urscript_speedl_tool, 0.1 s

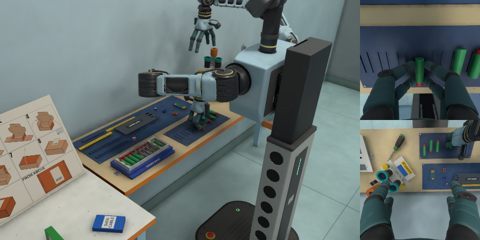R 126 584 1685, 0 100 0, -66 0 -75, 112, tips 19 -66 131, 19 66 131, -19 66 131, -19 -66 131. L 115 881 1453, 0 100 0, 67 0 74, 15, tips 19 15 131, 19 -16 131, -19 -16 131, -19 15 131. Base. Camera 901, 2 51 86, 100 -3 0

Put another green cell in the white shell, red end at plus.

speedl(in_tool([0.000, 0.000, 0.000, 0.00, 0.00, 0.00]), a=5) # right
rq_move(0) # right
set_thumb([0.000, 0.000, 0.000]) # right
set_index([0.000, 0.000, 0.000]) # right
set_middle([0.000, 0.000, 0.000]) # right
set_ring([0.000, 0.000, 0.000]) # right
speedl(in_tool([0.013, -0.096, -0.149, 0.10, 0.03, -0.85]), a=5) # left
rq_move(255) # left
set_thumb([0.000, -0.022, -0.006]) # left
set_index([0.000, 0.040, -0.014]) # left
set_middle([0.000, 0.036, -0.014]) # left
set_ring([0.000, -0.033, -0.012]) # left
set_base([0.000, 0.000, 0.00])
